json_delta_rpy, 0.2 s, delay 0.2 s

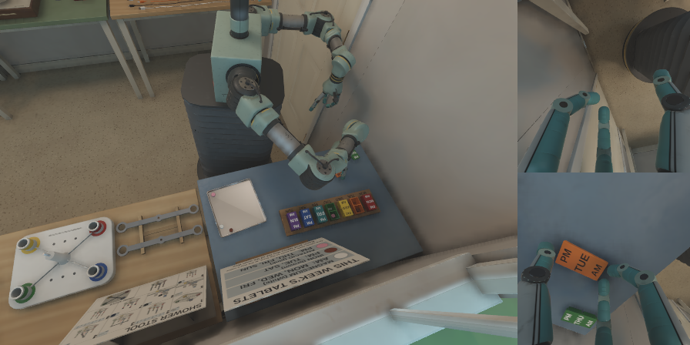R 479 -273 23, -1 0 -100, -40 92 1, 61, tips 0 -85 146, 13 7 146, -13 8 146. L 455 23 99, 0 0 -100, -88 -47 0, 61, tips 0 85 146, 13 -8 146, -14 -7 146. Base. Camera 53 -836 959, 7 47 -88, 100 0 7

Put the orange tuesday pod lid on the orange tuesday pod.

{"right": {"position": {"x": -0.1, "y": -0.2, "z": -0.5}}}
